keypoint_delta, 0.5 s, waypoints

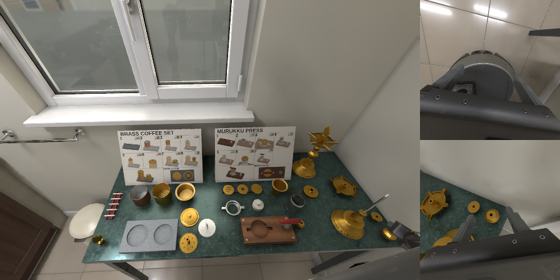R 759 726 235, 55 69 47, 65 0 -76, 68. L -297 1100 -184, 0 99 11, 0 -11 99, 110. Base. Camera 1623, 0 69 72, 100 0 0

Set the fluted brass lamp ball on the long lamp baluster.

R516575517 L500500500 B500500500
